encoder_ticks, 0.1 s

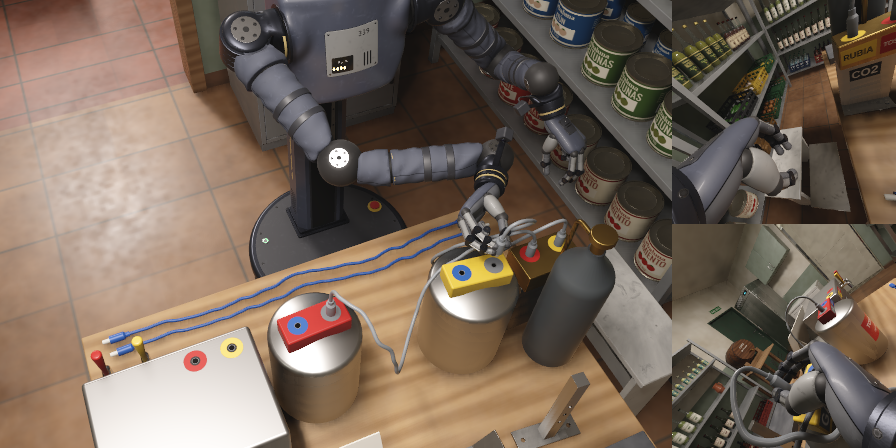R joints 69 -14 -75 61 -29 -108 172, 682 49 1113, 100 -2 -3, -2 -100 1, 12, tips 15 33 124, 24 60 125, 6 60 125, -10 43 56, -22 41 51. L joints -3 40 14 131 30 -86 43, 460 367 931, 18 -14 -97, -90 -42 -10, 28, tips 15 -25 124, 24 -69 125, 7 -69 125, -10 -40 66, -21 -39 60. Torso joints 687. Base. Camera 1265 -515 2165, -56 23 -80, 38 93 1
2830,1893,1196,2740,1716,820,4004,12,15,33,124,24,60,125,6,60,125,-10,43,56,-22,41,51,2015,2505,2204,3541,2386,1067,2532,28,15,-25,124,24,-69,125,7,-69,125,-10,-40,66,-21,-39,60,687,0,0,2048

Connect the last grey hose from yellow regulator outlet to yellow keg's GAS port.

2780,1883,1230,2724,1640,847,4010,0,19,61,112,21,43,119,6,45,118,-10,43,56,-21,41,51,2016,2505,2205,3541,2387,1065,2532,28,15,-25,124,23,-69,126,7,-68,125,-10,-40,66,-21,-39,60,686,0,0,2048
